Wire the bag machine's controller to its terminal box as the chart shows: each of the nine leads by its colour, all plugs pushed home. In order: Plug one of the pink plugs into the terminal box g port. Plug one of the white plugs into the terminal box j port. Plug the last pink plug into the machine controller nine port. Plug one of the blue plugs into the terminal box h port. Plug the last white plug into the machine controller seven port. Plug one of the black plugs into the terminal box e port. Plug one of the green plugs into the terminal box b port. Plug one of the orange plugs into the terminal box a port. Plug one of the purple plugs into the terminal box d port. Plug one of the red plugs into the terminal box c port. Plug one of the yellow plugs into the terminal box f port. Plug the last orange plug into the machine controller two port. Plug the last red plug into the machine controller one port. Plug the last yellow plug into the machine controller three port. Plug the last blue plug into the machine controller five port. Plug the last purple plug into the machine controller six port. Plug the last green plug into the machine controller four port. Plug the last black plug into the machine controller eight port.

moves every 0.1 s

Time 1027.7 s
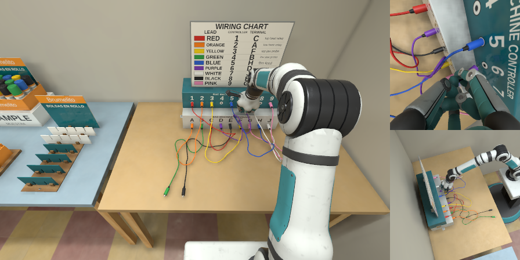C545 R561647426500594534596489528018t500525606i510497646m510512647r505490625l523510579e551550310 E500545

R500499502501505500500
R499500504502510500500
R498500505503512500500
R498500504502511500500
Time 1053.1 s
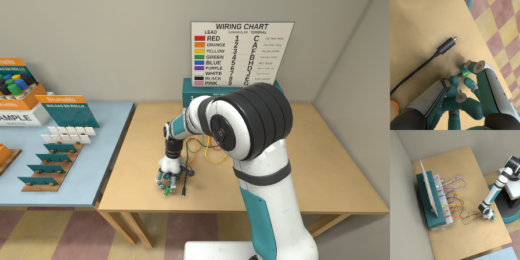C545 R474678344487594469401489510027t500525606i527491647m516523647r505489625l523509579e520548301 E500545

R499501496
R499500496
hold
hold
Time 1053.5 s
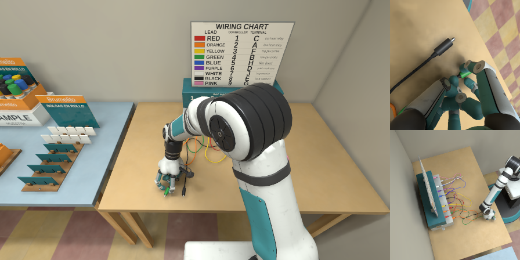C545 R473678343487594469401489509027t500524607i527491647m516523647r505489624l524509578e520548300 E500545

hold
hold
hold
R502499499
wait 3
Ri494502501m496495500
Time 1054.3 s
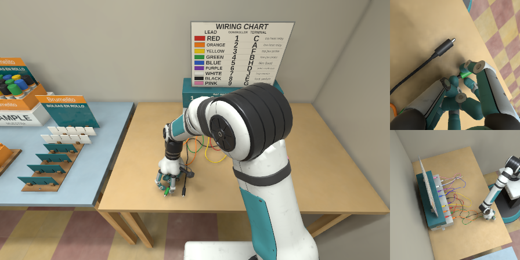C545 R473678343487594469401489509027t500524607i527491647m516523647r505489624l524509578e520548300 E500545

Rm496495501
Ri494502501m496495500
Ri494502500m496494500
Ri494502500m496494500
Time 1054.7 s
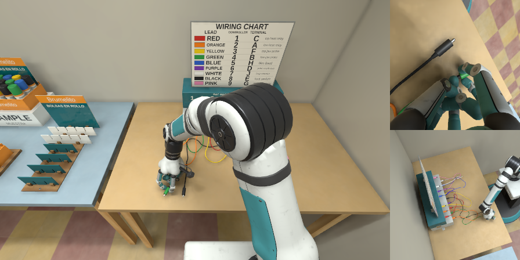C545 R473678343487594469401489509022t500525605i522493649m512518647r505489625l523509579e520548300 E500545

Ri494502500m497494500
Ri494503500m498494500
Rm498493499
Ri494504500m499493500
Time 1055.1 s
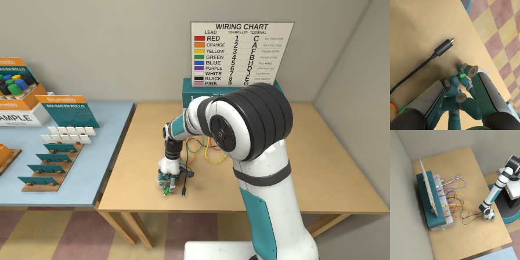C545 R473678343487594468401489509021t500525607i521492651m511516649r505489625l524509578e520548301 E500545

Ri494505500m499492499
Rm500492499
R501503499i492507497m500491498
Rm500490498
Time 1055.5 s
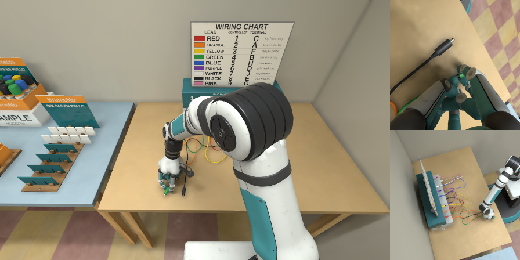C545 R473677344487594468401489509021t500525605i520493652m510515651r505489625l523509579e520548301 E500545

hold
R501502499i493507497
R501500499
R501496499
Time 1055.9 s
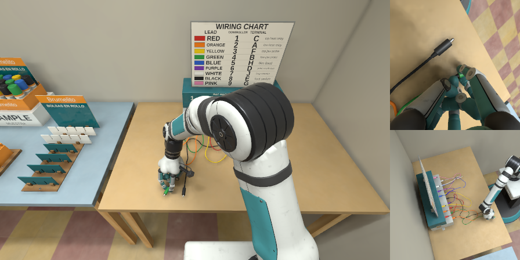C545 R473677343487594468401489510020t500525606i519492652m510515651r505489625l523509578e520548300 E500545

R501492499
R501488499
R501489499i494508498m502492498
R501492499
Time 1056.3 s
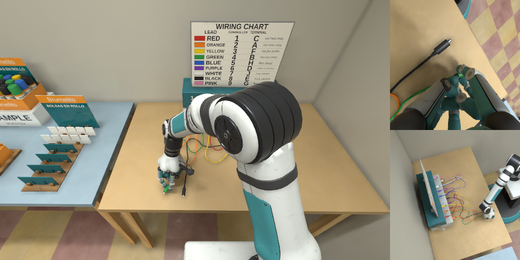C545 R473673343487594469401489510019t500525605i519492653m509514651r505489625l523509579e522546298 E500545

hold
hold
R501499499
hold
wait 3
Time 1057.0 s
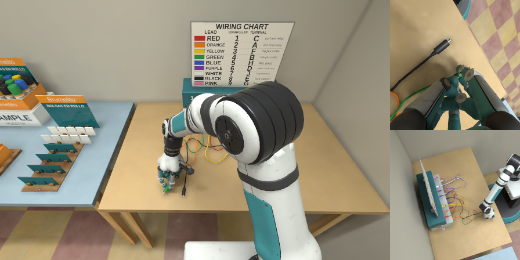C545 R473672343487594469401489509019t500524607i519492653m509514651r505489624l524509578e522546298 E500545

R501497502501491500500
R502495505501482500500
R502495507501478500500
R502496507502476499500
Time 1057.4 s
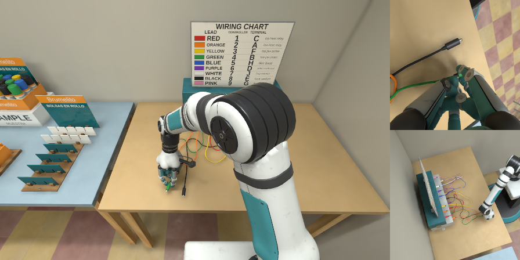C545 R474671346496595468402490483019t500525605i519492653m509514651r505489625l523509579e520547299 E500545

R502495506502475499500
R502495506502475500500
R503496505502476500500
R504497505502476500500
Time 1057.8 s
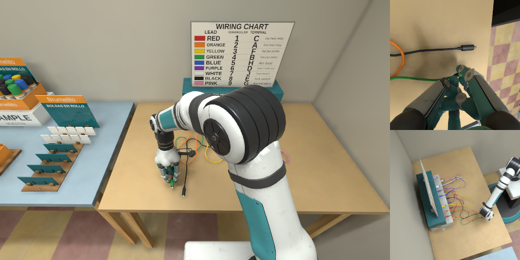C545 R475670349508595471415491448019t500525607i519492653m509514651r505489625l524509578e518549299 E500545

R505497505502476501500
R505497504501476501500
R506498503501476500500
R507499503502476500500
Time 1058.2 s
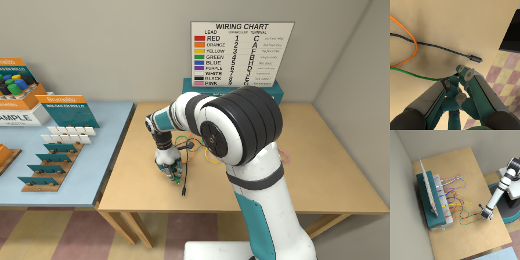C545 R478669351516596477440491420019t500525605i519492653m509514651r505489625l523509579e516549299 E500545

R507499502502476501500
R507499502501477501500
R507499502501478501500
R507499501501481500500
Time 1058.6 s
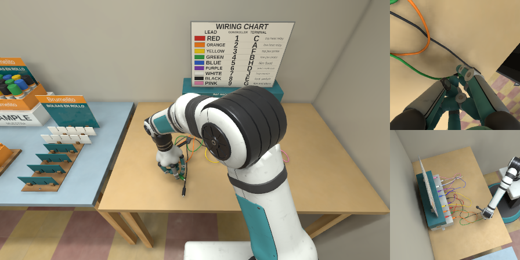C545 R481669353521597485471492405019t500525606i519492653m509514651r505489625l523509578e517548297 E500545

R505499500501489500500
hold
hold
hold
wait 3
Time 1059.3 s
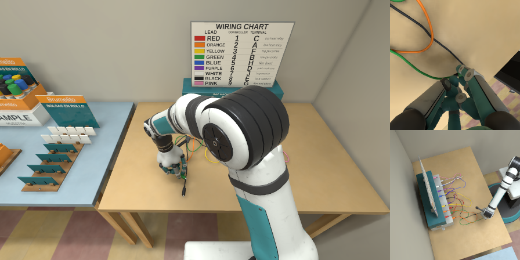C545 R481669353522597487477493403019t500525606i519492653m509514651r505489625l523509579e517547296 E500545

R507503497500500501500
R512507496
R511510496501500501500
R506512498501500501500
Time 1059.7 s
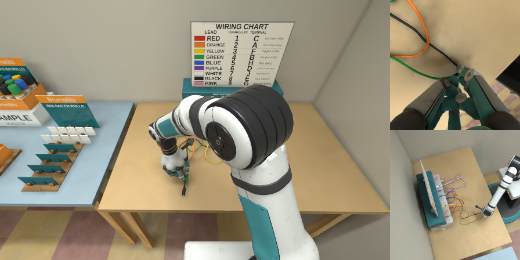C545 R485673352521597488477493403019t500524607i519492653m509514651r505489624l524509578e518547296 E500545

R502508499
hold
hold
hold
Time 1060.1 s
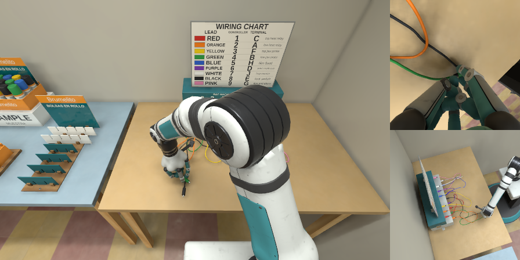C545 R485674352521597488477493403019t500525605i519492653m509514651r505489625l523509579e518547297 E500545

hold
hold
hold
R502500499
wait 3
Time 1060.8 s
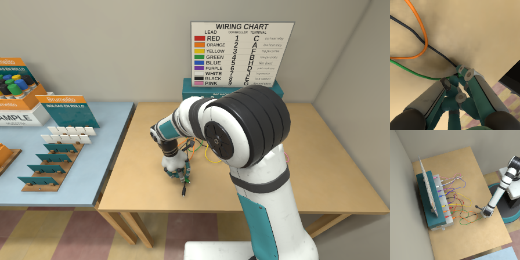C545 R485675352521597488477493403019t500525606i519492653m509514651r505489625l523509579e518547297 E500545

hold
Ri507499500m504505500
Ri507500500m505505500
Ri507501500
Ri507500500m505505500
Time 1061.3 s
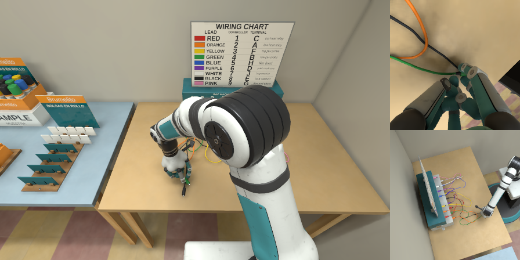C545 R485675352521597488477493403023t500525606i525492653m512518651r505489625l523509578e518547297 E500545

Ri502499499m504505500
Ri503498499m504505499
Ri504498499m504505499
Ri506498499m503504499
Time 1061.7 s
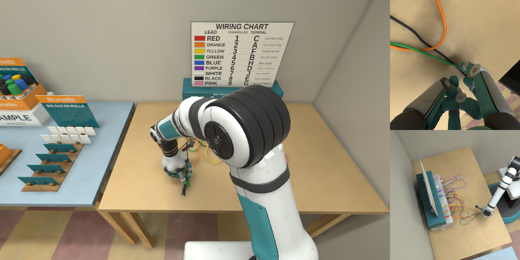C545 R485675352521597488477493403027t500525606i528491652m517523650r505489625l523509579e518547297 E500545

Rm502502498
Ri502499499m500500498
Ri499500498
Rm499499498
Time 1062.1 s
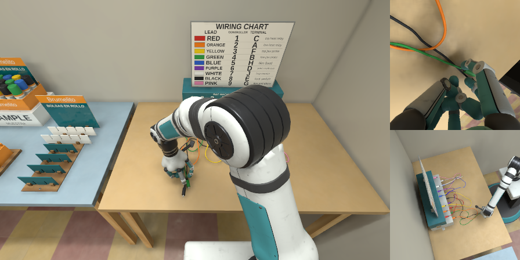C545 R485675352521597488477493403028t500525606i531490650m518524648r505489625l523509579e518547297 E500545

R501497499i498501498
R501488499500501500500i497501498
R501478499500505500500i497501497
R501478501500516501500
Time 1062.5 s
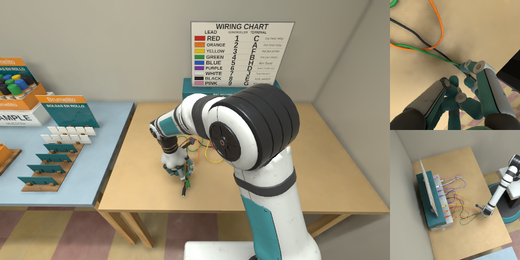C545 R485669352520597487471493405027t500525606i528491647m517523647r505489625l523509579e519546295 E500545

R500484503501528501500
R500491504501534501500
R501495503501536501500
R501496502501533501500
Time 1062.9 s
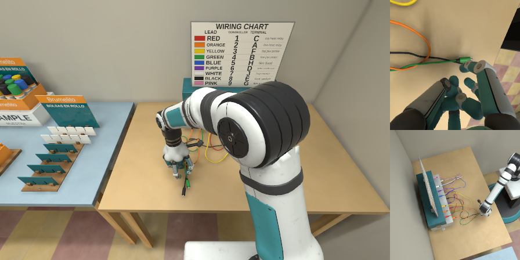C545 R484665353510598481428494431027t500525606i527491646m517523647r505489625l523509579e522545295 E500545

R501497501501528501500
R501498500501521501500
R501498500500515501500
R501499500500508500500
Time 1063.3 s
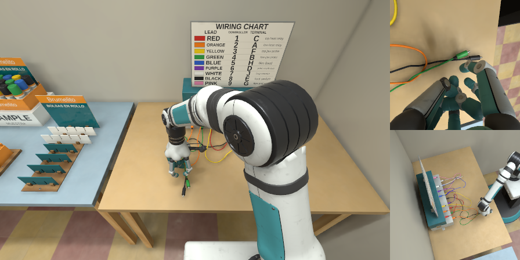C545 R484665354503598479411493455027t500524607i527491646m517523647r505489624l524509578e524544295 E500545

hold
hold
hold
Ri494502501m496495500
hold
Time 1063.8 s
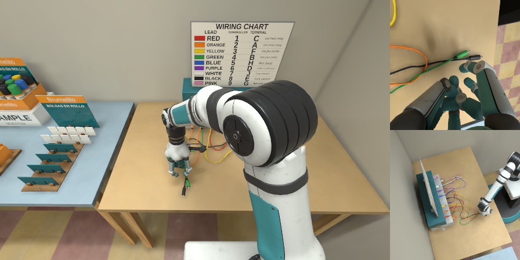C545 R484665354503598480411494455026t500525606i526492647m516521647r505489625l523509579e524544295 E500545

Ri494502501m496495500
Ri494502500m496495500
Ri494502500m496495500
Ri494502500m496495500
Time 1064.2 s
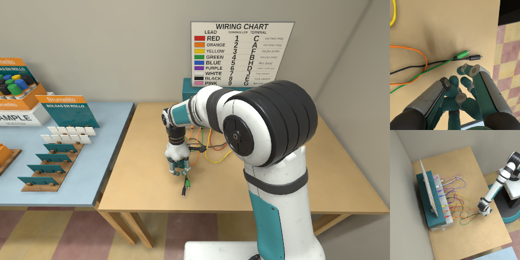C545 R484665354503598480411494455021t500524607i519494648m511516647r505489624l524509578e524544295 E500545

Ri493502499m496495500
Ri494502499m496495500
hold
hold
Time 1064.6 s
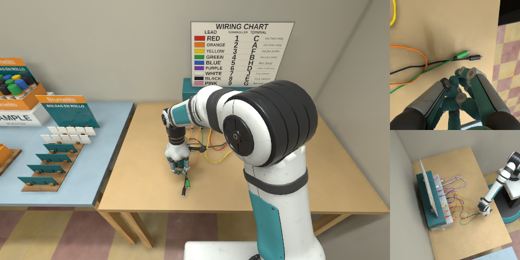C545 R484665354503598480411494455017t500525605i513496647m507511647r505490625l523509579e524544295 E500545

Ri506498500m504505500
Rm504505500
Rm504505500
Ri506498500m504505500
